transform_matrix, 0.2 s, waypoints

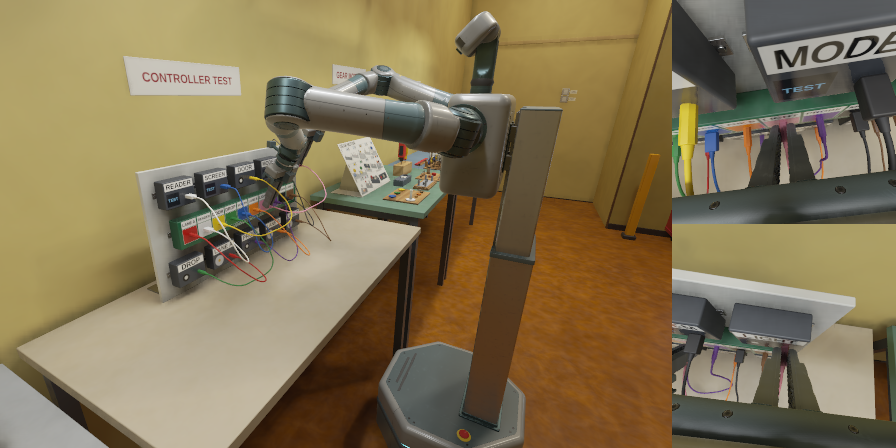R 681 66 311, 47 -1 -88, 0 -100 1, 10. L 680 263 197, 48 0 -88, 0 -100 0, 10. Base. Camera -105 1194 564, 45 -82 -35, -88 -48 1
right matrix: 0.880 -0.001 0.474 0.681 0.002 -1.000 -0.006 0.066 0.474 0.006 -0.880 0.311; gripper: 0.010
left matrix: 0.878 0.000 0.478 0.680 -0.001 -1.000 0.002 0.263 0.478 -0.002 -0.878 0.197; gripper: 0.010
base: 0.000 0.000 0.000

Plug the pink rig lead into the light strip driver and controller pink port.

right matrix: 0.867 -0.001 0.499 0.689 0.000 -1.000 -0.002 0.066 0.499 0.002 -0.867 0.311; gripper: 0.000
left matrix: 0.864 -0.001 0.504 0.688 -0.001 -1.000 0.000 0.264 0.504 -0.001 -0.864 0.197; gripper: 0.000
